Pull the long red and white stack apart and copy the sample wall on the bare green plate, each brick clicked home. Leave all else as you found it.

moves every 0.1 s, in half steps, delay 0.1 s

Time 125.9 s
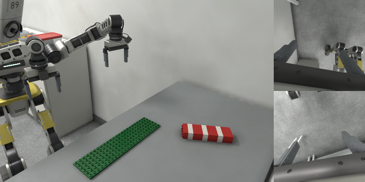C527 R403611453500600500578500563110e339571423 L474599520500600500422500437110e442569580

hold
R500496500 L500496500
R500488500e500488500 L500488500e500488500
R500476500e500476500 L500476500e500476500
R500466500e500464500 L500466500e500464500
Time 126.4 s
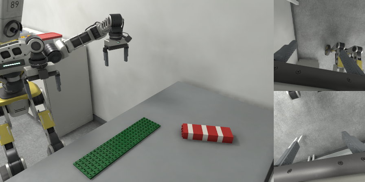C527 R403609453500600500578500563110e339570423 L474597520500600500422500437110e442569580

R500456500e500458500 L500456500e500458500
R500446500e501452502 L500446500e500452497
R500448500e501452502 L500448500e500452497
R500454500e500454500 L500454500e499454498
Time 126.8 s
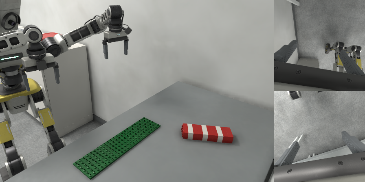C527 R403598453500600500578500563110e339561423 L474587520500600500422500437110e442560580

R500458500e500456500 L500458500e500456500
R500458500e500456500 L500456500e500456500
R500456500e500456500 L500456500e500456500
R500456500e500458500 L500458500e500458500
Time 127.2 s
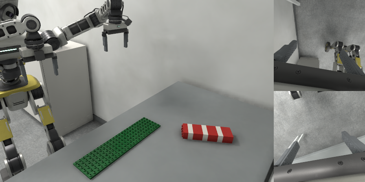C527 R403589453500600500578500563110e339551423 L474577520500600500422500437110e442550579

R500458500e500458500 L500458500e500458500
R500460500e500458500 L500458500e500458500
R500460500e500458500 L500458500e500458500
R500460500e500460500 L500460500e500460500
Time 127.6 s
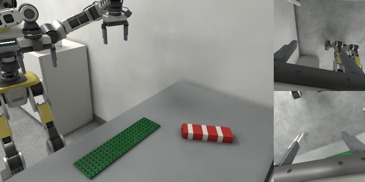C527 R403580453500600500578500563110e339542423 L474568520500600500422500437110e442541579

R500462500e500462500 L500464500e500462500
R500462500e500462500 L500464500e500462500
R500462500e500462500 L500462500e500462500
R500462500e500462500 L500462500e500462500
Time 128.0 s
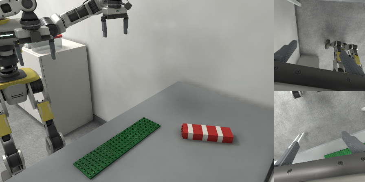C527 R403571453500600500578500563110e339533423 L474560520500600500422500437110e442532579

R500466500e500464500 L500466500e501464502
R500474500e500468497 L500474500e501468504
R500486500e500480497 L500486500e501480504
hold
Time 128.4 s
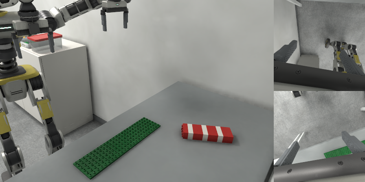C527 R403565453500600500578500563110e339526423 L474553520500600500422500437110e442525580

hold
hold
hold
hold
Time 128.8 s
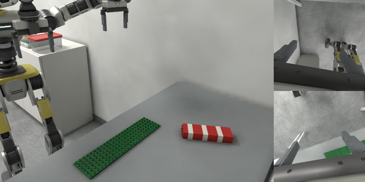C527 R403565453500600500578500563110e339525423 L474553520500600500422500437110e442524580

B502500503
B510500514
B521501529
L503502500 B531501543
R504502499 B540502555
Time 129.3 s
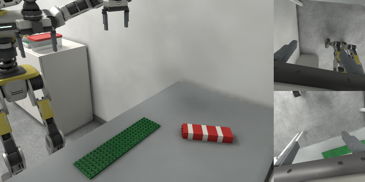C527 R408565454500600500575500566110e346525420 L476553523500600500425500434110e442524582

L501500502 B547502564
B551503571
R503500500 B552504574
L500500503 B552504573
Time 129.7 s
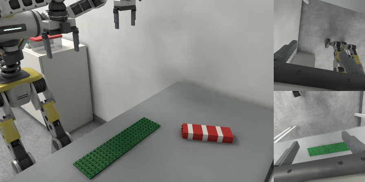C527 R432565455500600500562500579110e377525411 L487553536500600500438500422110e443524588

B549503568
B543502561
L499498498 B536502551
B527501538
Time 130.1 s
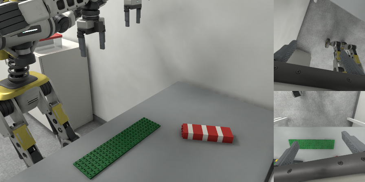C527 R459565463500600500544500590110e414525409 L495553554500600500455500411110e442524595

L499500498 B517501523
R498500497 B508500509
L499498498 B509500497
B520500487
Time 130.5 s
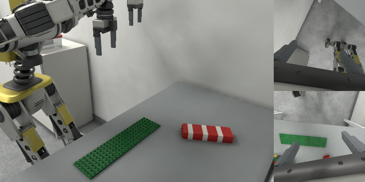C527 R469565467500600500537500593110e428525410 L498553560500600500463500407110e441524597

B535499479
B548499473
R502502496 L504502495 B557498469
B561498467
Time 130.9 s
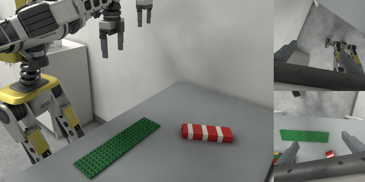C527 R479565457500600500542500591110e435525401 L513553548500600500457500409110e459524588

B562498467
L500498500 B558499468
B550499472
B539499478
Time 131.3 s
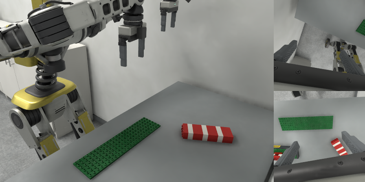C527 R499565435500600500551500586110e450525384 L542553522500600500449500414110e492524567

B527499485
R498498504 B513500493
hold
L496500505
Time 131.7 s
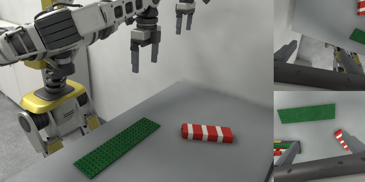C527 R508565423500600500555500584110e456525375 L556553508500600500445500417110e507524556

hold
L502500499
hold
hold
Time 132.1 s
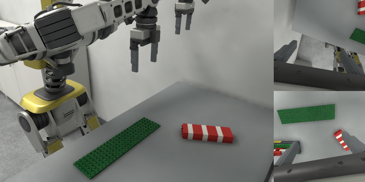C527 R507565424500600500555500584110e456525376 L555553509500600500445500417110e507524557

R496492478500502500460 L501502482500506500490
R491486452500506500460 L503508460500514500500e517494479
R486486422500514500460e461486455 L500522444500534500500e525506476
R483490408500518500480e450480448 L501538442500552500500
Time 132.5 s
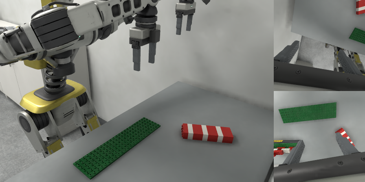C527 R506563420500600500557500582070e454525373 L555554506500600500441500419100e508523555

R482494401500520500500e446490446 L502548440500560500500
R481498399500520500500e448500449 L501552439500562500500
R483500398500520500500 L501556439500564500500
R482500401500520500500 L502554440500564500500
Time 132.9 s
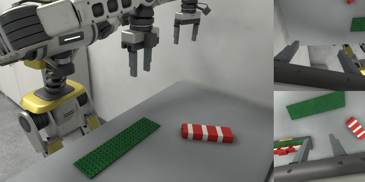C527 R503562399500600500568500574050e443523362 L555563493500600500413500450100e513523549

R482502401498520501500 L502554440498564501500
R481502399498520501500 L502556440498564501500
R481502399500520500500 L504556442499564498500
R482502403500520500500 L502556443499562498500e523502457
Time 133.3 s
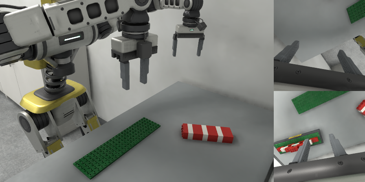C527 R499562377500600500578500563050e433525353 L556575480499600500400499496100e519523541

R486502415498516501500 L501554442500562500500
R489502436498510501500 L504554442500564500500
R493502465 L504556442498564501500
L502556443498564501500
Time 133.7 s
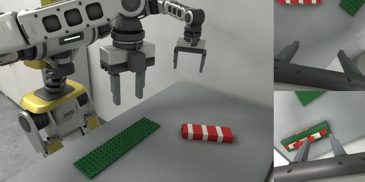C527 R495563360500600500585500553050e427527349 L556587467500600501409500542100e524525531

L501556442499564498500e519514445
L502556440499564498500e518518444
L501556442500564500500e516524442
L502556443500564500500e514526442
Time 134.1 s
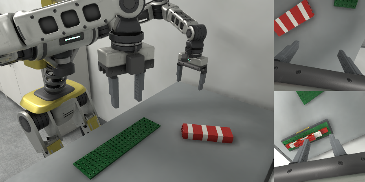C527 R495563358500600500585500553050e426527349 L556599455500600500438500579100e528529519

L504554442499564498500e511528442
R500500500 L502554440499562498500e508532441
L502552440500562500500e506536435
L502550443500558500500e501534442
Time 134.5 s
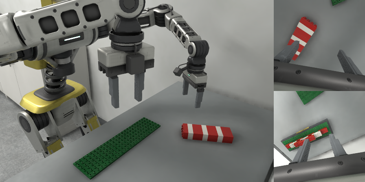C527 R495563358500600500585500553050e426527349 L557611442500600500481500598100e531535506

L501546449498542501500
L502540456497524500500
L502524473499512498500
hold
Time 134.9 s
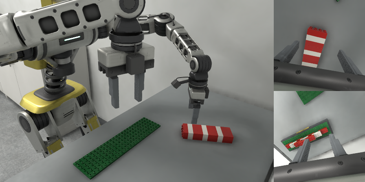C527 R495563358500600500585500553050e426527349 L557621431499600500513500599100e531543494

hold
hold
hold
hold
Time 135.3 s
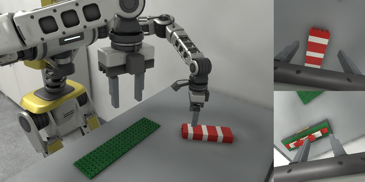C527 R495563358500600500585500553050e426527349 L557622430500600500515500599100e530543493

L500518497500498500488
L498540494
L498556494
L500558497500498500500
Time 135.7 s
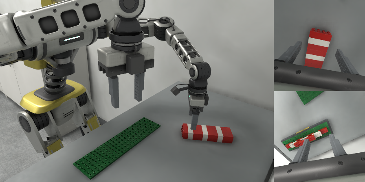C527 R495563358500600500585500553050e426527349 L557628429500600500514500599088e530546492

L500552500
L500542500e496516488
L500532497e496514488
L502528499e497518492
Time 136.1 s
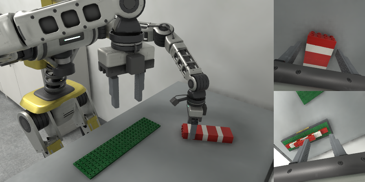C527 R495563358500600500585500553050e426527349 L557638429500600500513500599088e530552489

L501518502e498510497
L500506500500500500460
L499500498500500500460
L498500501500500500460
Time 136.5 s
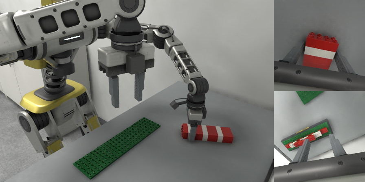C527 R495563358500600500585500553050e426527349 L557641429500600500513500599064e529554487

L500500500500500500490
L500500500500500500490
L500500500500500500490
L500500500
hold
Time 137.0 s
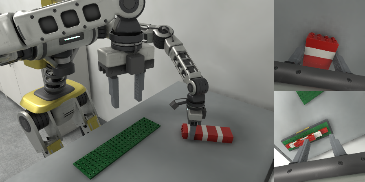C527 R495563358500600500585500553050e426527349 L557641429500600500513500599063e529554487

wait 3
L499476498500498503500
L497452500499492506500
L494444499501478514500
L490450497501464524500
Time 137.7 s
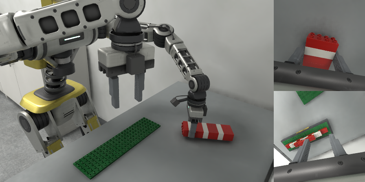C527 R495563358500600500585500553050e426527349 L557636429498600500510501599063e530552489

L487454492499456531500
L484456492496454531500
L483456491493454530500
L483456488492454529500e503490520
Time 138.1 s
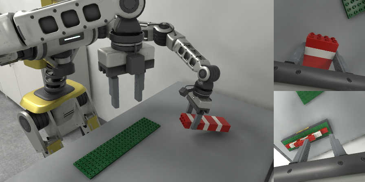C527 R495563358500600500585500553050e426527349 L554626428478597495480500598063e530551489

L482456486489454528500e506490528
R501500502500502500500 L482456483486454528500e506492538
R507502510500510500500 L483456481482454526500
R513508520500520500500 L481458479481454525500
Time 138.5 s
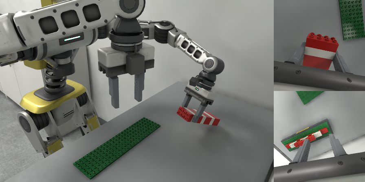C527 R495563358500600500585500553050e426527349 L550617425462590477448500585063e531550495

R519514528500530500500 L481458479478454524500
R521516534500534500500 L480460477476454521500
R522516536500536500500 L480460477476454518500
R522516536500536500500 L479462476475454517500e493498570
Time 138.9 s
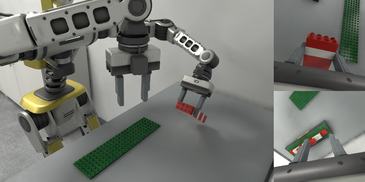C527 R499565364499600500594501535050e430527351 L546608420460577450422500563063e532550508

R524516535500536500500e522496516 L479464476471454515500e491498564
R525516536500538497500 L479466476471454512500
R523514537500538497500 L481466475470454510500
R522516536500536500500 L479468473470454507500
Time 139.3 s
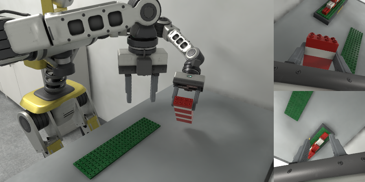C527 R504568371500600500600500508050e435527354 L542600415474560425405500532063e530550522

R523514533500534500500 L481474475471456505500
R521514531500532500500 L478476474471458502500
R520514533500532500500 L475478474469460499500e505424461
R520516533502534499500 L477480477469458496500e506438442
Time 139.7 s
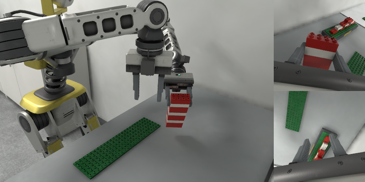C527 R509572379500600500598500483050e440527358 L537594409500542409400500500063e529544526

R523516533502536499500 L483492481471454495500e509478433
R524516535500536500500 L483496481471452492500e512526433
R524516535500536500500 L480504480472452489500e512578436
R524518535500536500500 L479508483472454486500e504606436
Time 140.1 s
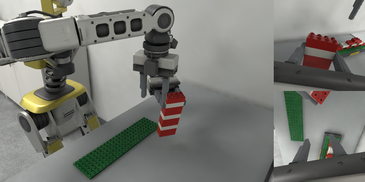C527 R513575386500600500591500458050e446527362 L532592405531520407405500469063e531539512

R522518536499538498500 L480512487476462488500e495606444
R522518536499538498500 L480516487483472491500e489586453
R521516534500536500500 L486514491491484494500
R523518533500536500500
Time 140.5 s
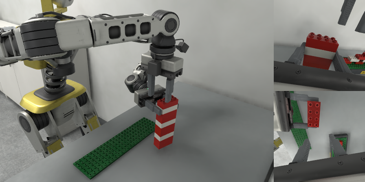C527 R518579394500600500575500434050e451528367 L527595401557502418418500443063e531560500

R525520536500530500500 L499500498499498498500
R526522541500518500500
R519518531500508500500 L500500500
R508508514
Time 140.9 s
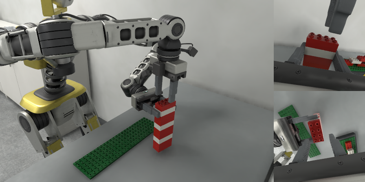C527 R524583401499600500560500420050e457530374 L526596401559500419419500441063e530563498

hold
hold
hold
B499500504
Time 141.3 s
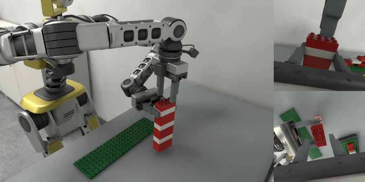C527 R525584403500600500559500419050e458531376 L526596401559500419419500441063e530563498

B496500514
B492500527
R501498504 L500498503 B489500541
L501498504 B487499552
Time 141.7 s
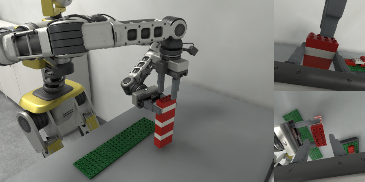C527 R526584410500600500564500423050e460531378 L528596408563500423423500437063e527562503

B484499562
R500500500 B482499569
R500500503 B481499574
B481498576
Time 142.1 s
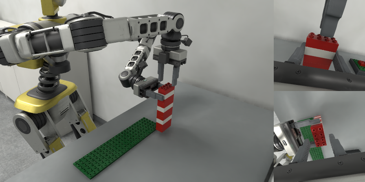C527 R529584436500600500577500436050e470531391 L531596434577500436436500423063e513562526

L500500500 B481498575
L500500500 B481499571
B483499565
B486499556
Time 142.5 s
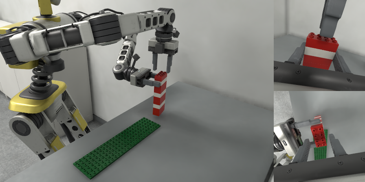C527 R526584465500600500589500454050e478531409 L528596464589500454454500411063e491562550

R500500497502500499500 L500500497 B489499546
B491500534
B495500520
R500500497 L500500497
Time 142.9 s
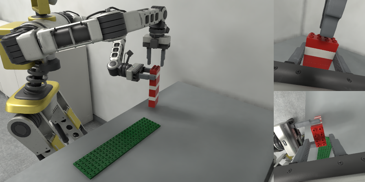C527 R521584481500600500594500466050e481531420 L524596480594500466466500406063e473562562

hold
hold
hold
hold
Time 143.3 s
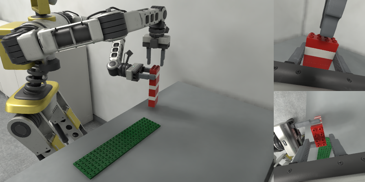C527 R521584481500600500594500466050e481531421 L524596480594500466466500406063e472563563

R499514498
R499528498
R499536498
R500532500
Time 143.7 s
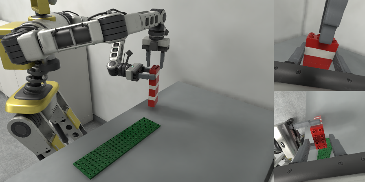C527 R521588481500600500594500466050e481532420 L524596480594500466466500406063e472563563

R500518500
R500506500500500500460
R500500500500500500460
R500500500500500500469
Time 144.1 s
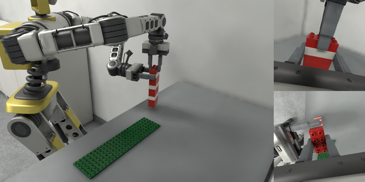C527 R521591481500600500594500466031e482534420 L524596480594500466466500406063e472563563

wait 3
R500496500
R500480500
R500460500
R497442500
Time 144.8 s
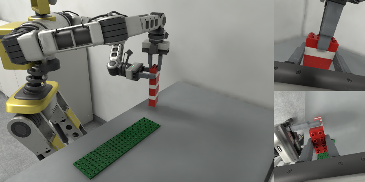C527 R521590481501600500594499466031e482534420 L524594480594499466466500406063e472562563

R493434490
R481462459500506500500
R467508427500510500500
R459534410501512502500
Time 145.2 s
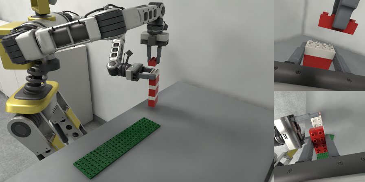C527 R518581475501600500593499464031e481529416 L524596480594500466466500406063e472563563

R459546410500514503500
R460554415500514503500
R463558418498514501500
R462562421500514500500
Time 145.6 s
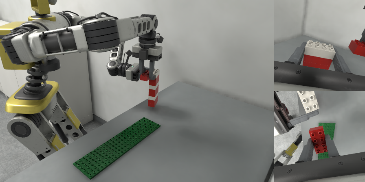C527 R510591456500600500589500455031e477532394 L524596480594500466466500406063e472563563

R463566422500514500500
R465570424498514501500e466524433
R467572427498514501500e465522441
R469576433500514500500
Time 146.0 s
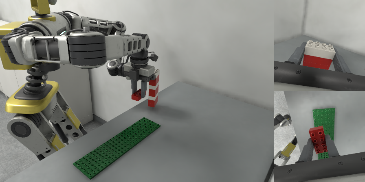C527 R502605440500600500584500446031e471537378 L524596480594500466466500406063e472563563

R472580436500514500500
R475586444500514500500
R479590453500514500500
R486582468500510500500
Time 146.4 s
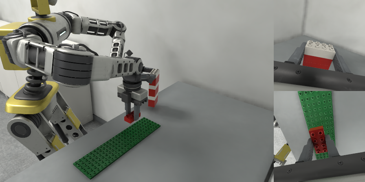C527 R496623427500600500578500437031e464545367 L524596480594500466466500406063e472563563

R492566483500506500500
R498538494
R499512498
R500500500
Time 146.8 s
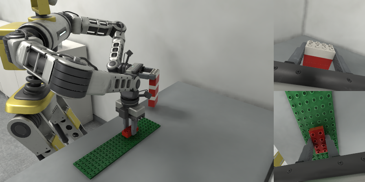C527 R494635424500600500575500434031e462551366 L524596480594500466466500406063e472563563

hold
hold
R502508499
R502516499
R499518498
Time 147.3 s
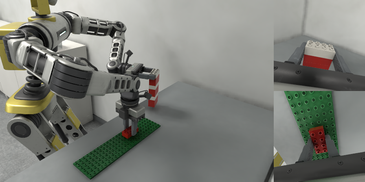C527 R495636423500600500575500434031e462551366 L524596480594500466466500406063e472563563

R499516498
R499520498
R496524498
R495530496
